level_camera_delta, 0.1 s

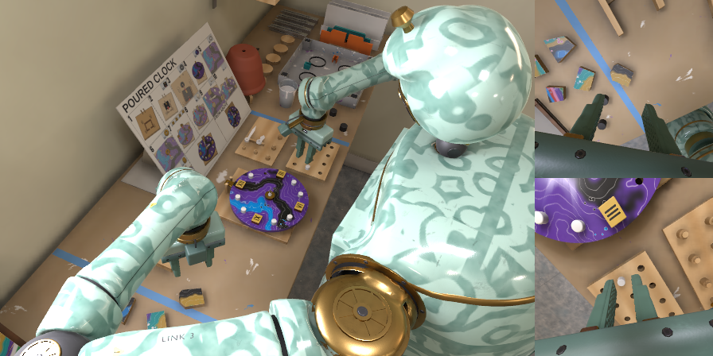R 169 798 791, 1 100 0, -73 0 68, 21. L -80 710 399, -1 100 1, 92 1 39, 50. Base. Camera 867, 6 75 66, 100 -9 0

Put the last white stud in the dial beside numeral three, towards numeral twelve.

R516517507500500500500 L500500500
